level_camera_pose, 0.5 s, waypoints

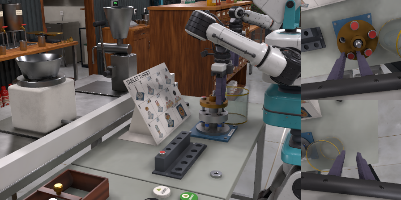R 418 367 1807, 0 100 0, 66 0 75, 35. L 292 453 1471, 0 100 0, 48 0 88, 34. Base. Camera 614, 0 29 96, 100 2 0
R605592702500600500566500575035 L573613618500600500548500588034 B500500500

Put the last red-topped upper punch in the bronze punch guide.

R604592702500600500566500575035 L568607611500600500548500588034
